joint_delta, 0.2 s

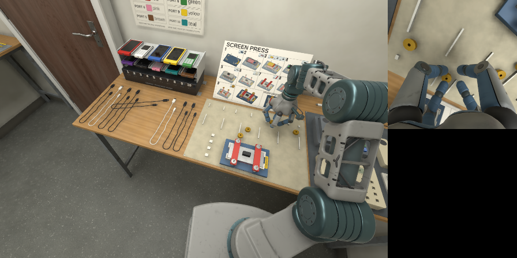R joints 61 -61 37 84 1 59 -68, 590 -144 48, -1 -1 -100, 38 93 -1, 33, tips 0 -26 158, 27 0 157, 0 26 158, -26 0 158. Torso joints 530. Base. Camera 13 173 690, 59 8 -80, 13 -99 0

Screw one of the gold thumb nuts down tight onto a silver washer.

R500500500500500500500488t500504498i494500497m500493497r507500497 B500500500
